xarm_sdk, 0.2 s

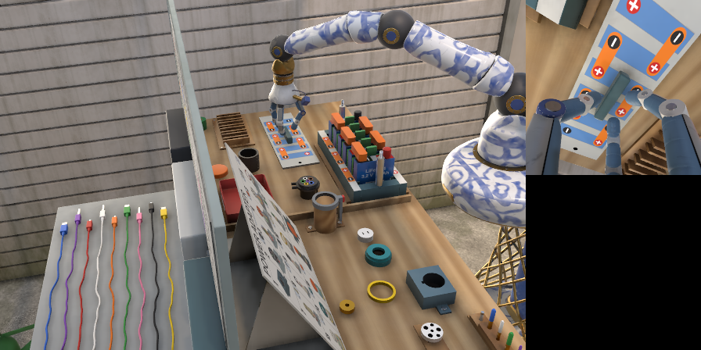R 571 -358 45, 0 0 -100, 100 4 0, 35, tips 0 -26 147, 23 13 147, -22 13 146. Base. Camera 858 1107 838, -12 -83 -54, -98 17 -5
arm.set_servo_cartesian([571.0, -357.5, 45.4, -179.9, -0.2, 92.1])
arm.set_gripper_position(212)
arm.move_thumb(0.0, -25.6, 146.7)
arm.move_index(22.9, 12.7, 146.9)
arm.move_middle(-21.8, 12.8, 146.1)
base.move(0.0, 0.0, 0.0)

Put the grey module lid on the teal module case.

arm.set_servo_cartesian([571.0, -357.7, 29.2, -180.0, -0.1, 92.1])
arm.set_gripper_position(157)
arm.move_thumb(0.0, -20.4, 146.7)
arm.move_index(17.7, 9.7, 147.0)
arm.move_middle(-18.8, 10.9, 147.1)
